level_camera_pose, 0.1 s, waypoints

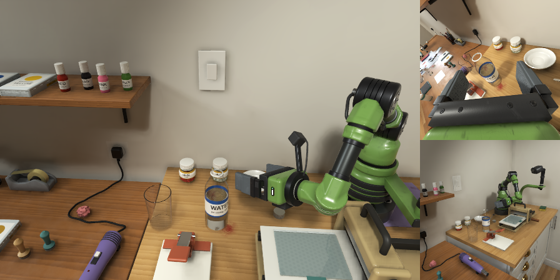R 106 406 520, -62 29 73, 78 21 59, 94. Camera 1411, 0 51 86, 100 0 0
R526602380438529573578521559094

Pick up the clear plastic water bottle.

R521613380423521560561501579094
